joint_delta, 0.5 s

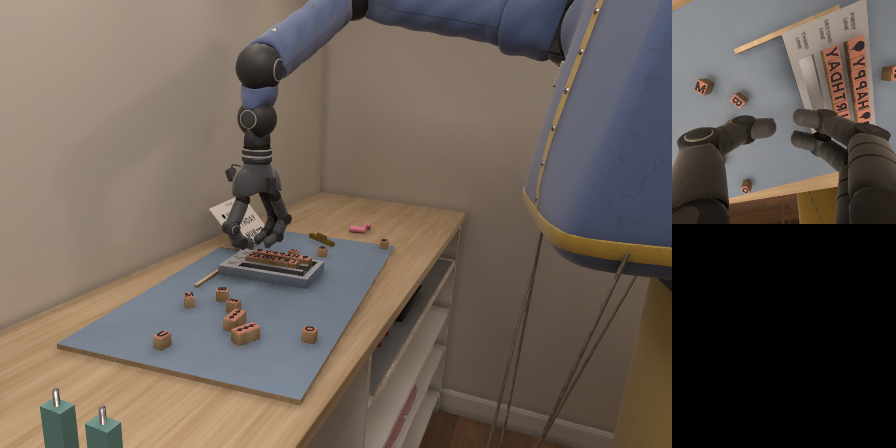R joints 103 26 -120 110 -63 3 -71, 691 -89 107, 0 0 -100, -46 -89 0, 18, tips 0 -21 158, 15 19 160, -15 20 161. Torso joints 802. Base. Camera 328 868 455, 19 -94 -28, -98 -21 5

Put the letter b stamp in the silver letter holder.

R505417465424552533083499t500500500i500500500m500500500
